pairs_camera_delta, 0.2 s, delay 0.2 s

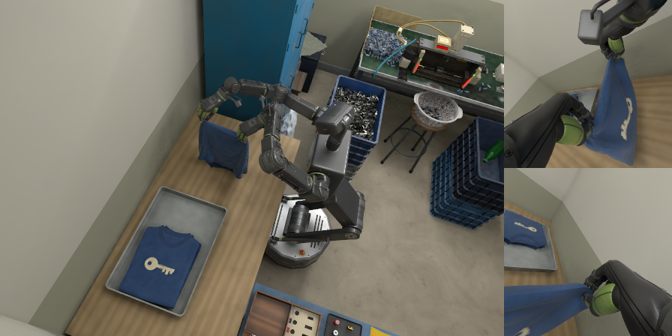R -235 -243 1734, -34 63 70, -77 24 -59, 2, tips 15 43 122, 21 61 126, 4 58 126, -13 52 121, -28 53 110. L -40 -157 1700, -22 53 82, 92 -17 36, 0, tips 17 -47 121, 19 -61 126, 4 -59 125, -13 -54 122, -27 -54 109. Base. Camera 2490, 9 -53 -84

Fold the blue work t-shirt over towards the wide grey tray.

R: position x=+6 y=-29 z=-44 rotation rx=-1.5 ry=-1.2 rz=+2.8 grip=-2 thumb thumb_x=+4 thumb_y=+25 thumb_z=-13 index index_x=-1 index_y=-20 index_z=-8 middle middle_x=+1 middle_y=-11 middle_z=-5 ring ring_x=+0 ring_y=+0 ring_z=+0 little little_x=+0 little_y=+0 little_z=+0 | L: position x=+3 y=-24 z=-49 rotation rx=-1.3 ry=+0.3 rz=+0.8 thumb thumb_x=+2 thumb_y=-23 thumb_z=-12 index index_x=+0 index_y=+20 index_z=-8 middle middle_x=+1 middle_y=+9 middle_z=-4 ring ring_x=+0 ring_y=+1 ring_z=+0 little little_x=+0 little_y=+0 little_z=+0 | base forward=+0 left=+0 turn_left=+0.0
